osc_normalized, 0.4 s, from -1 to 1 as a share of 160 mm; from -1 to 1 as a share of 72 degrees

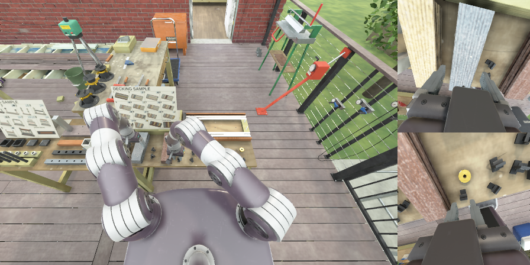R 410 136 58, 0 0 -100, -12 -99 0, 30. L 484 407 86, -1 0 -100, -2 -100 0, 84. Base. Head 0 55. Camera 16 3 903, 57 0 -82, 0 -100 0

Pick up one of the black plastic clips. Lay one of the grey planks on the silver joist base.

[0.003, -0.026, -0.203, 0.005, -0.004, 0.000, 0.36, 0.032, -0.006, -0.237, 0.000, 0.000, 0.000, -0.79, 0.000, 0.000, 0.000, 0.000, 0.000]
